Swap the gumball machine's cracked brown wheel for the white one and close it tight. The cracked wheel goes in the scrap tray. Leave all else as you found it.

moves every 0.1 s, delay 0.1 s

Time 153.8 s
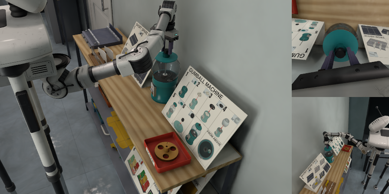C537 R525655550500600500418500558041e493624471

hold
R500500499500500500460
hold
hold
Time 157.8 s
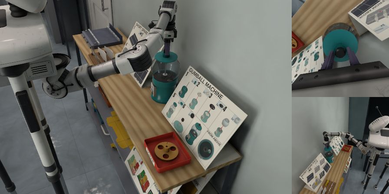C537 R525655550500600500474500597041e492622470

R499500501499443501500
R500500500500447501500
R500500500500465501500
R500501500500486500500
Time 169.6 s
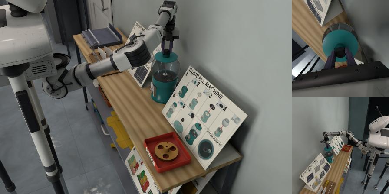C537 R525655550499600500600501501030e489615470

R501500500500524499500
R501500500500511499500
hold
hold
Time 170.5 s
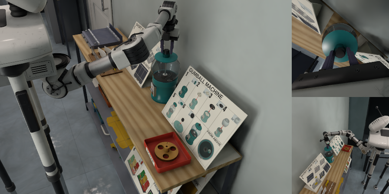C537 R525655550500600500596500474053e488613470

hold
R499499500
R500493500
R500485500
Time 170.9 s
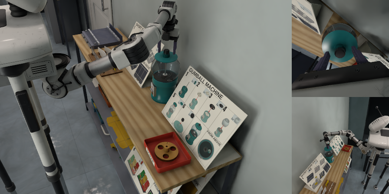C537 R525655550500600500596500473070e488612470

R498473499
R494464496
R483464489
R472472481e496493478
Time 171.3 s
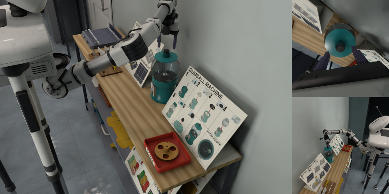C537 R522642549500600500596500473070e485607469

R465482476e497498469
R465489476500500501500
R472493481
R481495488
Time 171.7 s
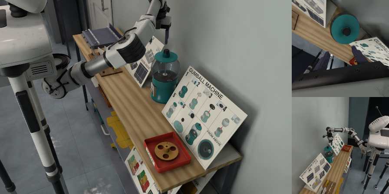C537 R510636540501600500596499473070e483605457

R491498494
hold
hold
hold
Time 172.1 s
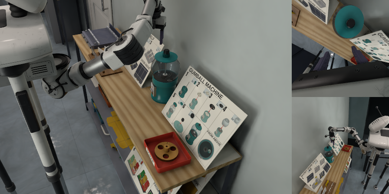C537 R507635538500600500596500473070e483604455

hold
hold
hold
hold
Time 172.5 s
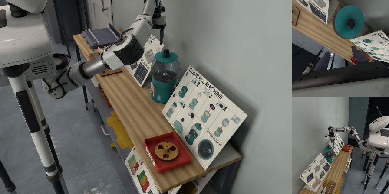C537 R507635538500600500596500473070e483604455

hold
hold
hold
hold
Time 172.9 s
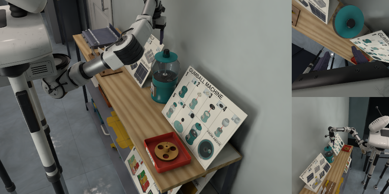C537 R507635538500600500596500473070e483604455

done
